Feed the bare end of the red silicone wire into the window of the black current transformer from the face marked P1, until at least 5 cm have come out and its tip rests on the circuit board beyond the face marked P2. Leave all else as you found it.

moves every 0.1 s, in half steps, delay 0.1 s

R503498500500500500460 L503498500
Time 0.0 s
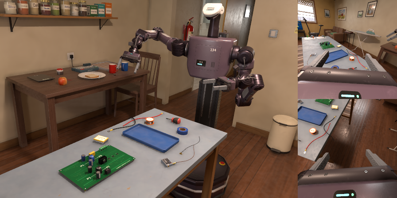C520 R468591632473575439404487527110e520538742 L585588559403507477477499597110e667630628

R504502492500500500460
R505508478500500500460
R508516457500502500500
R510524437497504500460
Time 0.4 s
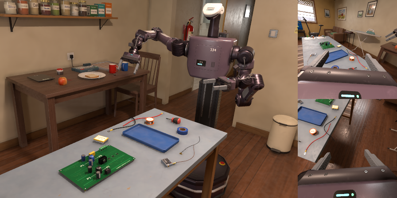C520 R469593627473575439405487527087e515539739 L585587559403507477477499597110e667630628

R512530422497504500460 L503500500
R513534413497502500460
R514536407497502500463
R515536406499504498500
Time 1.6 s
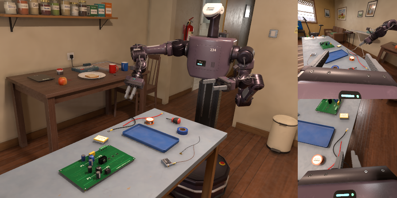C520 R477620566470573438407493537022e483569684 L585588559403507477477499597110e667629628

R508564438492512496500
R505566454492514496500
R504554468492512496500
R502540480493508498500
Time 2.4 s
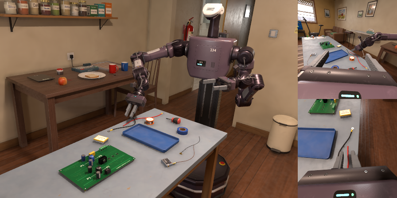C520 R479637553466569436412500547022e486579673 L585588559403507477477499597110e667630628

hold
R500506500
R500522500
R500534500
R500534500
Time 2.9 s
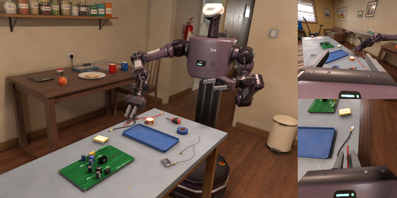C520 R478641553466569437412500547022e486581673 L585588559403507477477499597110e667630628

R501530502
R503520503
R501508502
hold
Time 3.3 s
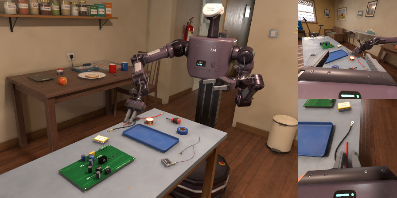C520 R478646553466569436412500547022e487582673 L585588559403507477477499597110e667630628

hold
R501508502
R501508502502500499478
hold
hold
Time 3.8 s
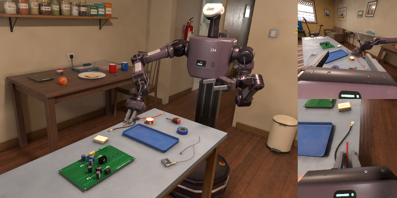C520 R478646553466569436412500547022e487582673 L585588559403507477477499597110e667630628

hold
hold
hold
hold
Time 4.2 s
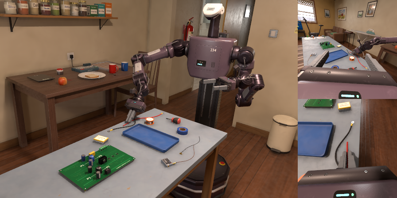C520 R478646553466569436412500547004e487582672 L585588559403507477477499597110e667630628

hold
R499492498
R499474498
R499446496498500501500
R500428494
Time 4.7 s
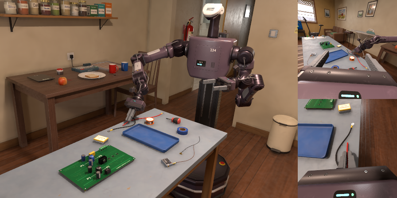C520 R478642553466569436412500547004e486581672 L584588558403507477477499597110e667630628

R501422492498500501500
R499420490497500503500
R498420488
R498420488497500503500
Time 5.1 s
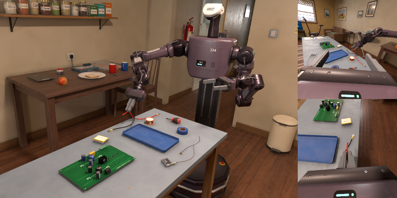C520 R477623550465568435412500547004e485576671 L585588559403507477477499597110e667630628

R499420490
R499420490496500501500
R498420488494500502500
R499422490
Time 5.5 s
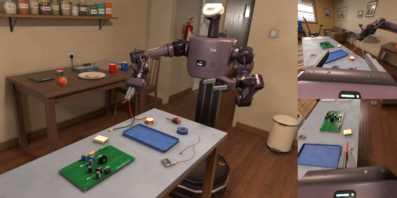C520 R477606548465565433412500547004e484572668 L585588559403507477477499597110e667630628

R499420490497500503500
R498420488497502503500
R499422490497500503500
R499420490497500503500
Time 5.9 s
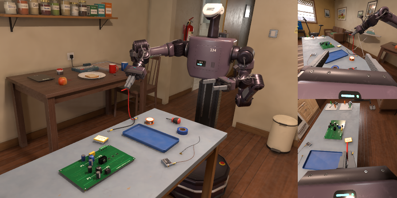C520 R476588545463563431412500547004e484567662 L585588559403507477477499597110e667630628

R499420490497500503500
R498422488497502503500
R499424490494500502500
R501428492
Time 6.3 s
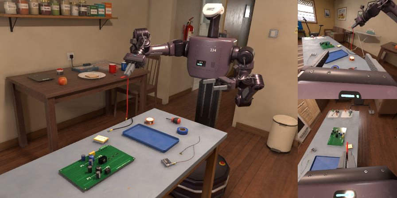C520 R475571542462560429412500547004e485561657 L585588559403507477477499597110e667630628

R500444494497500503500
R500462497
R502480499
hold
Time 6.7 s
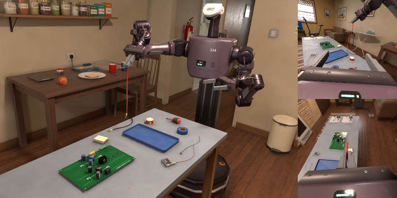C520 R475563541462559429412500547004e486558654 L585588559403507477477499597110e667630628

hold
hold
hold
hold
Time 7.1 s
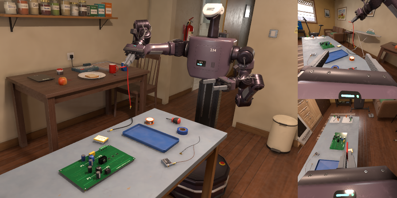C520 R475563541462559429412500547004e486558653 L585588559403507477477499597110e667630628

R503498503
hold
hold
R504498502
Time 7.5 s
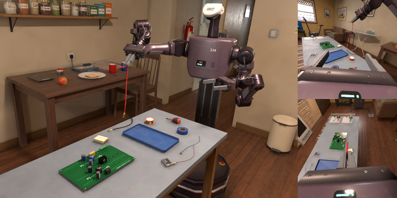C520 R475563541462559429412500547004e486558653 L585588559403507477477499597110e667630628

hold
hold
hold
hold
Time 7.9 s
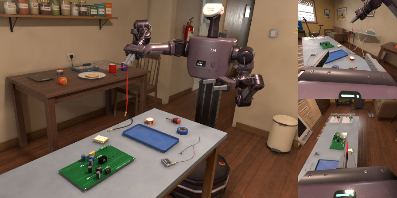C520 R475563541462559429412500547004e486558653 L585588559403507477477499597110e667630628

hold
hold
hold
hold
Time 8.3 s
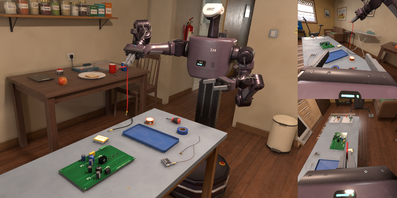C520 R475563541462559429412500547004e486558653 L585588559403507477477499597110e667630628

hold
hold
hold
hold
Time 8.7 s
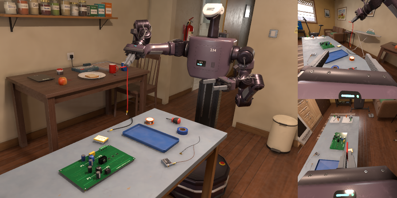C520 R475563541462559429412500547004e486558653 L585588559403507477477499597110e667630628

hold
B500499501
B499496505
B497490511
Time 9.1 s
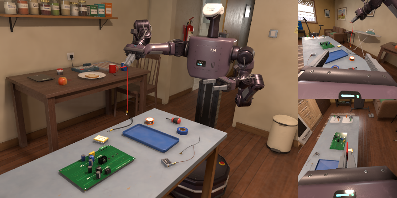C520 R476563541462559428411500546004e485558653 L585588559403507477477499597110e667630629

B496484517
B495479523
R497498505 B493474528
B492469533
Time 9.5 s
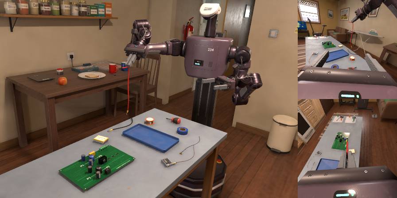C520 R477563538466559426409500541004e482558651 L586588562404507471471499596110e664630635

B491464539
B490459545
B490455549
B489451553
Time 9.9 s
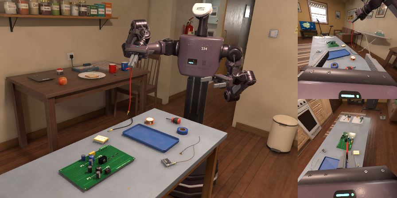C520 R482562532477559422404500528004e469558644 L586588572410507458458499591110e652630657

B488447557
B488444561
B487441564
B486438567
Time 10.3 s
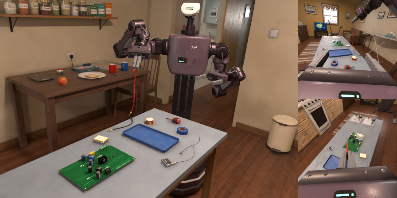C520 R490562526492559419400500509004e456557633 L584588584419507442441499581110e634630680

B486436570
B487434572
B486432574
B486431574
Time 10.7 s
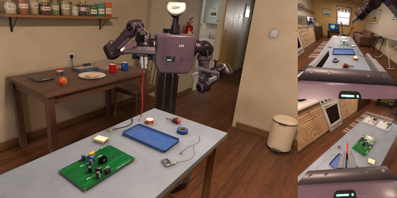C520 R499562521508559419400500490004e447558622 L580588596432507427427499568110e614630697

B486431575
B486431575
B485431575
B485432574
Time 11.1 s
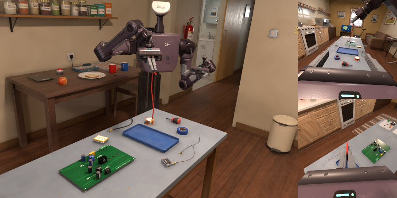C520 R512563516528559424406500465004e435558598 L572588610453507412412499547110e574630718

B486433572
B487435570
B487437569
B487440566
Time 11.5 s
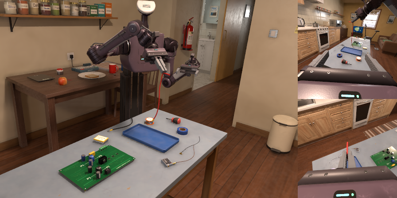C520 R523563515543559431415500447004e432558583 L563588619471507405404499529110e548630724

B487442562
B488446559
B488449555
B489453551
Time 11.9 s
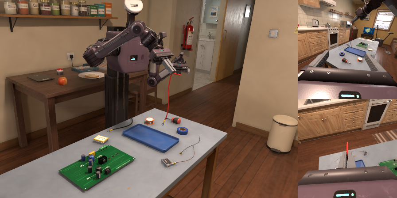C520 R534563517556559442428500431004e431558561 L551588626492507401400499508110e511630726

B490458547
B491463542
B492467536
B493471530
